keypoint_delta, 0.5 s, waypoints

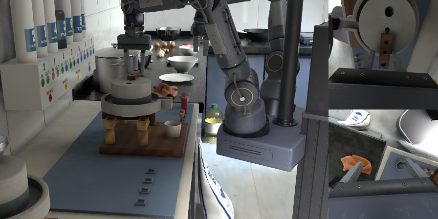R 164 324 1904, 0 100 0, 29 0 -96, 110. L -104 310 1451, -1 100 -2, -99 0 11, 42. Base. Camera 565, 0 30 95, 100 0 0

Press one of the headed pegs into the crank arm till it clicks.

R501500501499500499499500499 L576478523508500493493500510 B500500500
